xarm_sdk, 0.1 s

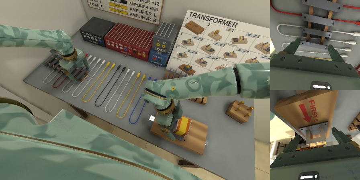R 328 -62 64, 0 -55 -84, 100 0 0, 110. L 387 480 35, 1 0 -100, 100 -10 1, 95. Base. Head 25 60. Camera 128 30 576, 46 22 -86, 43 -90 0
right.set_servo_cartesian([328.4, -62.3, 63.9, 179.9, 33.3, 90.2])
right.set_gripper_position(850)
left.set_servo_cartesian([387.0, 480.4, 35.0, 179.6, -0.3, 84.4])
left.set_gripper_position(735)
base.move(0.0, 0.0, 0.0)
head.move(25.3, 59.5)

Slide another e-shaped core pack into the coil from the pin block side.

right.set_servo_cartesian([336.1, -60.2, 104.5, 180.0, 26.3, 90.2])
left.set_servo_cartesian([389.6, 446.0, 51.6, 179.8, 0.0, 73.1])
left.set_gripper_position(657)
base.move(0.0, 0.1, 0.0)
head.move(25.4, 59.4)
